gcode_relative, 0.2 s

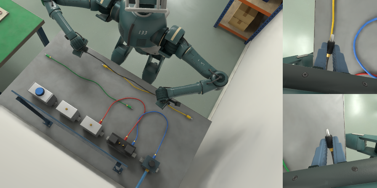R 283 -259 100, -28 -22 -94, -94 -13 31, 14. L 282 367 99, -27 23 -94, 94 -13 -31, 13. Base. Camera 791 355 1392, -34 -11 -94, -53 84 9

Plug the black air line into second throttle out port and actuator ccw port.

T1 G91 G1 X0.0 Y0.0 Z0.0 A0.0 B0.0 C0.0 S0.0
T2 G91 G1 X0.0 Y0.0 Z0.0 A0.0 B0.0 C0.0 S0.0
M100 (base) 0.2 -29.1 0.0
